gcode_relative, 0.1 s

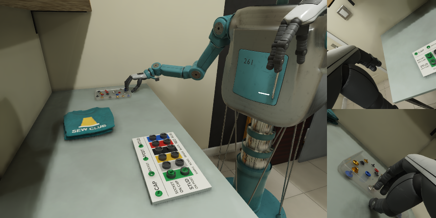R 362 -701 22, 48 -13 -87, 83 -24 50, 18, tips 15 31 124, 21 64 125, 4 64 125. L 398 222 349, 0 0 -100, -100 0 0, 96, tips 15 12 123, 21 -106 124, 4 -106 125. Base. Camera 866 431 429, -51 -76 -41, -83 56 0

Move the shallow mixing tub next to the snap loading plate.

T1 G91 G1 X0.1 Y-0.1 Z-1.2 A-0.2 B-0.1 C0.0 S9.9
T1 M100 (thumb) 0.0 1.0 0.0
T1 M100 (middle) 0.0 -0.9 0.0
